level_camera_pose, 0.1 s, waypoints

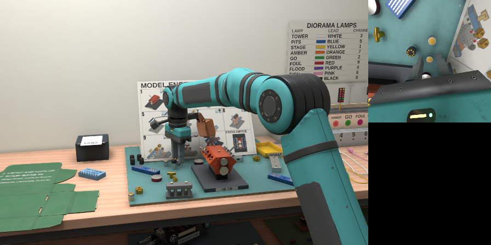R -26 437 1205, 0 100 0, -51 0 86, 33. Camera 473, 0 24 97, 100 1 0
R494609551500600500449500586033

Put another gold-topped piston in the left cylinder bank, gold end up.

R494609551501600500449500586009
